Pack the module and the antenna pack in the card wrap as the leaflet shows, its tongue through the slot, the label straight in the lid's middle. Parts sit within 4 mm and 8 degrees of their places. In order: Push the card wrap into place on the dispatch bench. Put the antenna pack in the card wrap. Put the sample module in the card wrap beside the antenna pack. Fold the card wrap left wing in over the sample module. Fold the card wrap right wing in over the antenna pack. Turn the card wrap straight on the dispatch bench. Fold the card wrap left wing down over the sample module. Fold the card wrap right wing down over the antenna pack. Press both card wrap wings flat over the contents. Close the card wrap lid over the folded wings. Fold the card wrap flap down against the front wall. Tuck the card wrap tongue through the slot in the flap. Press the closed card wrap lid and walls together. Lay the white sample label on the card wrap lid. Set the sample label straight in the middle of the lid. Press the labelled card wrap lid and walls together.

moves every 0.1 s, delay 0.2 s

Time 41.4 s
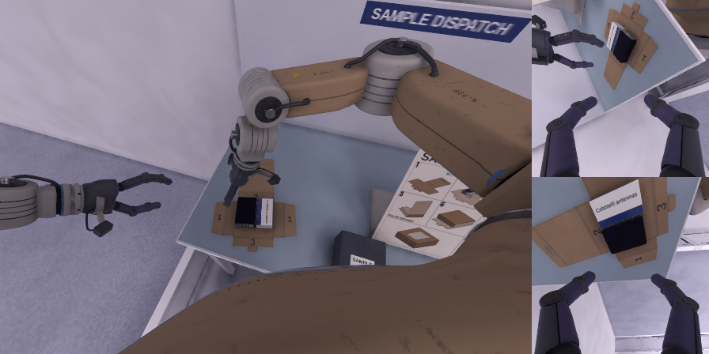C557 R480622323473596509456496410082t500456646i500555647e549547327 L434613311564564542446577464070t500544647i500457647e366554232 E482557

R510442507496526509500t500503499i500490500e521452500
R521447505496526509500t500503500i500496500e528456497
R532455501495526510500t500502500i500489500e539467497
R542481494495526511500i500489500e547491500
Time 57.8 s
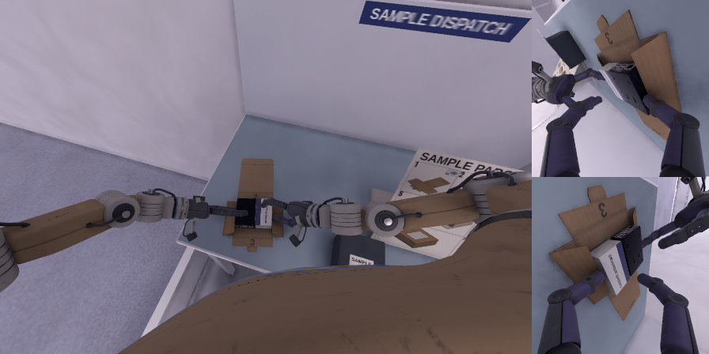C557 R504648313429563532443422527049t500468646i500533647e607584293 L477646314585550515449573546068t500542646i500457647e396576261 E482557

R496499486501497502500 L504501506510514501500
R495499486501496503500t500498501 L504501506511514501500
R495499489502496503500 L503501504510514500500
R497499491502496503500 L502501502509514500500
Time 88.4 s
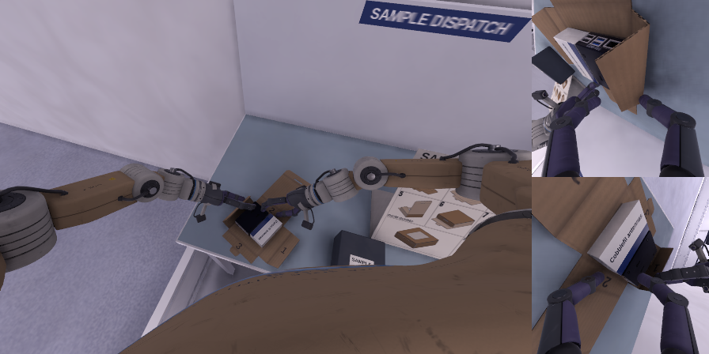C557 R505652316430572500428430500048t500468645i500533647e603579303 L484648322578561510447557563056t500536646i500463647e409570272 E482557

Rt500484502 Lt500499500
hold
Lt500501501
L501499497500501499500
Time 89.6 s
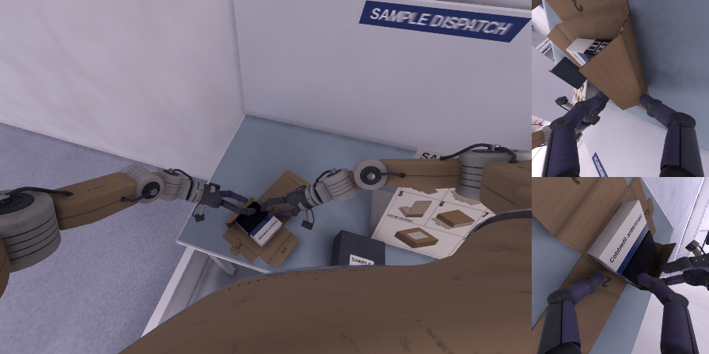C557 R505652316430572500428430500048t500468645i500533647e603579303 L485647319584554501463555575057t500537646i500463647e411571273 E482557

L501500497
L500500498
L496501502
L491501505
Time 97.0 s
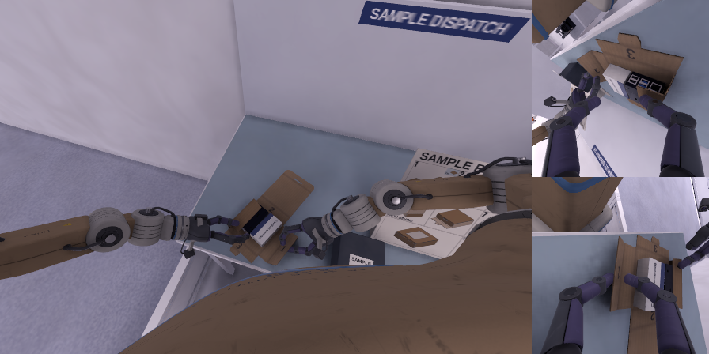C557 R515654290434574486432448552006t500487643i500510642e612578296 L481644299583553516452554569057t500536646i500463647e388573257 E482557

Rt500503501i500498501
Rt500505500i500496500
Rt500506500i500495500
Rt500505500i500495500
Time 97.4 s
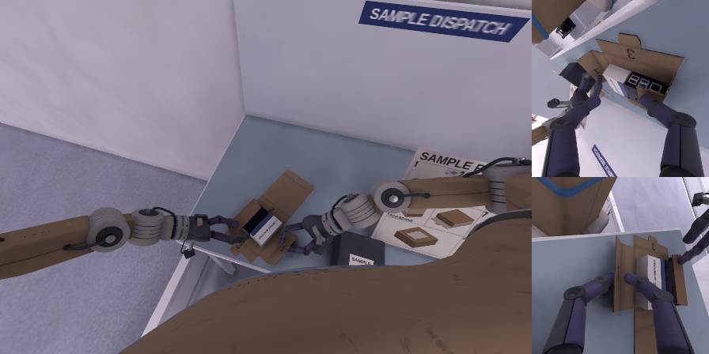C557 R515655291432572484434450556009t500487646i500512647e612578296 L481644299583553516452554569057t500536646i500463647e388573257 E482557

Rt500499500i500495500
Rt500501500i500499500 Lt500515501
R499497500498500498500t500510495i500488494
R498495500496500495500t500519490i500477486
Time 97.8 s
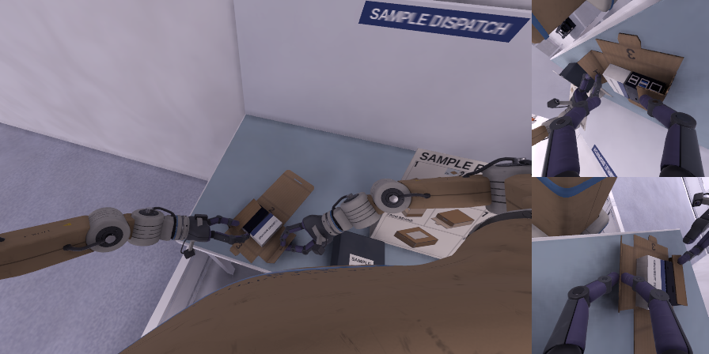C557 R515654291432572484434450556001t500490646i500507647e612578296 L481644299583553516452554569057t500536646i500463647e388573257 E482557

R497492502494500493500t500523487i500469479
R496491502493500491500i500470480
R495490503492500491500t500521488
R495490504492499491500
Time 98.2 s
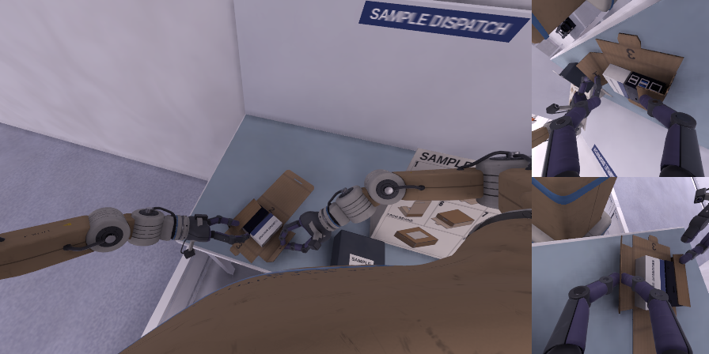C557 R514653292437575480431458559000t500493645i500506645e609578299 L481644299583553516452554569057t500536646i500463647e388573257 E482557

R495490504493499491500
R495491504494500491500
R496493503495500494500
R498495501
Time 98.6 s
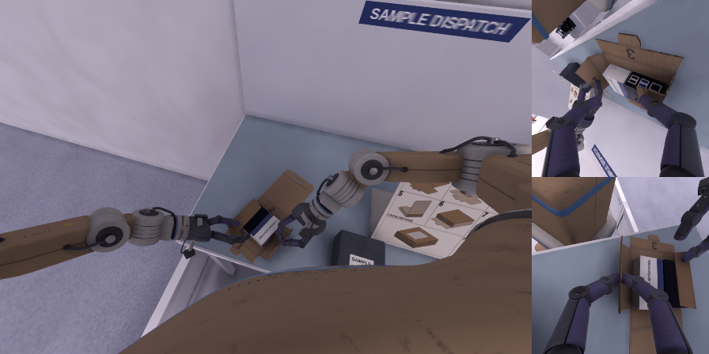C557 R512649293448580471426474562000t500494645i500506645e602577306 L481644299583553516452554569057t500536646i500463647e388573257 E482557

hold
hold
hold
R497496502496500495500
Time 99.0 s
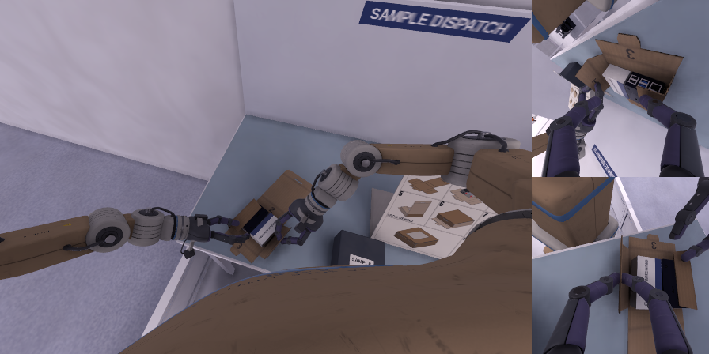C557 R512648294451581469426479563000t500494645i500506645e598576309 L481644299583553516452554569057t500536646i500463647e389573257 E482557

R493494505492500491500
R490493508491500489500
R490493508491500489500
R491494507491500490500
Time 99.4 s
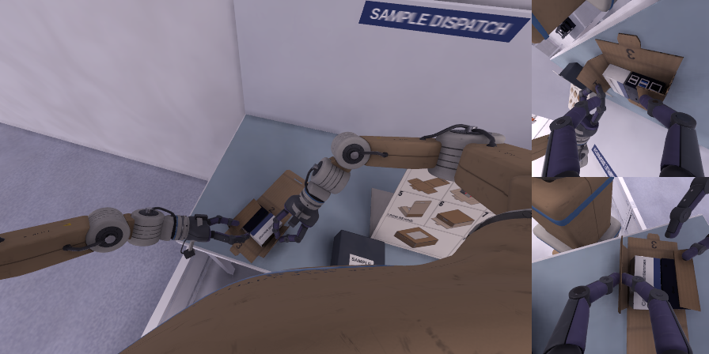C557 R510647295457582463424490565000t500494645i500506645e593576312 L481644299583553516452554569057t500536646i500463647e388573257 E482557

R492496506492500491500e467489516
R492497506494500492500e470487514 Lt500514500
R493498505496500494500t500516492i500476486e475489510
R496498503497500497500t500505497i500491496
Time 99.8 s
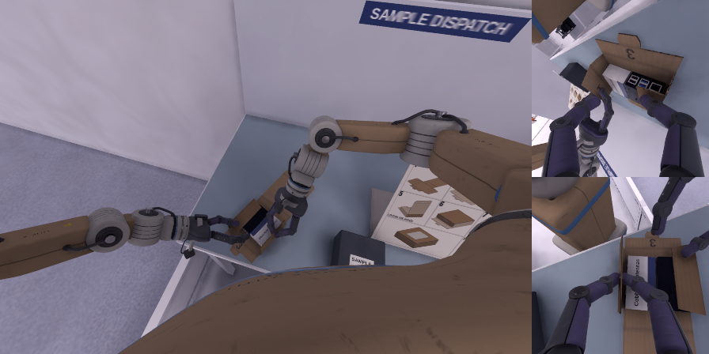C557 R507646298469582453424509565000t500494645i500506645e579573319 L481644299583553516452554569057t500536646i500463647e388573257 E482557

Rt500499500i500501500 Lt500514501
Rt500497500i500503500
Rt500498500i500503500
hold
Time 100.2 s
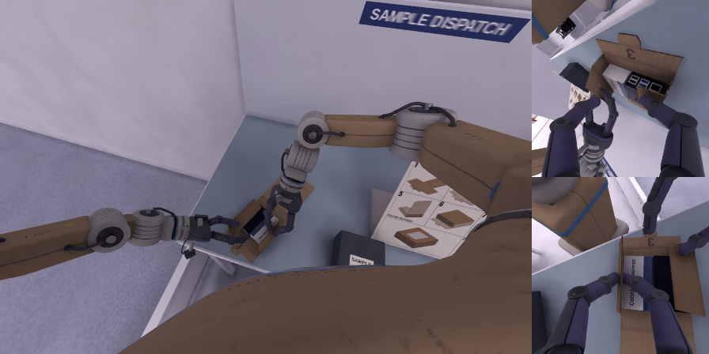C557 R505646299472582450425514564000t500491646i500507646e573571321 L481645299583553516452554569057t500537645i500463647e389573257 E482557

hold
Rt500500499
R500499500501500500500t500495499i500505500 Lt500513502
R496498502505500505500t500489500i500509500
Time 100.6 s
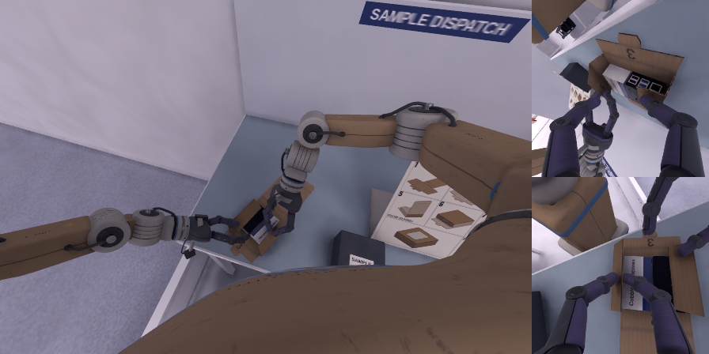C557 R505646299472582450425514564003t500489646i500509646e573571321 L481645299583553516452554569057t500537645i500463647e389573257 E482557

R493498505509500510500t500488500i500509500
R493498507511500513500t500493501
R494499506511500513500i500503501 L500504498499500501500t500518500i500496500
R494500505510500512500 L501504497501499502500
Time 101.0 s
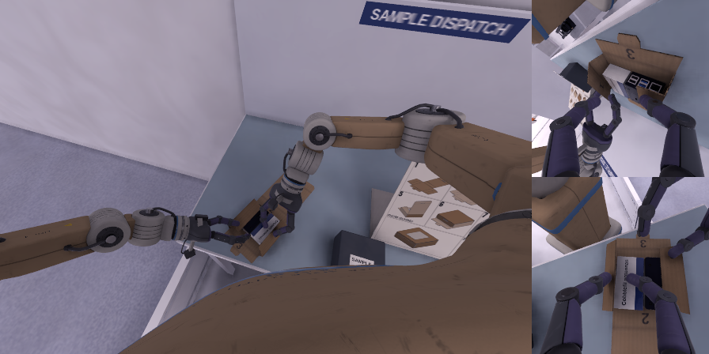C557 R503646301465583457424502565023t500477645i500518646e576571320 L481645299583553516452554569057t500536646i500463647e389573257 E482557

R495501504510500511500t500502500 L503504496504497504500t500519500
R497503502508500510500 L504505495508494507500t500518500
R498504501507500508500t500503500 L505506495511492510500
R499505500505501506500 L505508496513492511500t500516500
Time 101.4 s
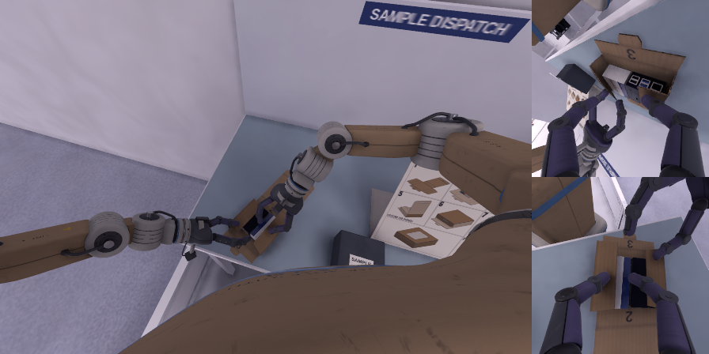C557 R500646303451581468425480563026t500477646i500520647e584573317 L482645298580555521448548570063t500539646i500459647e388574256 E482557

R500504500504501505500t500502500 L504509497514492510500
L505509497514491511500t500510500
R500501500 L504509498514491511500t500508500e512520491
R500501500 L503508499512492509500t500506500
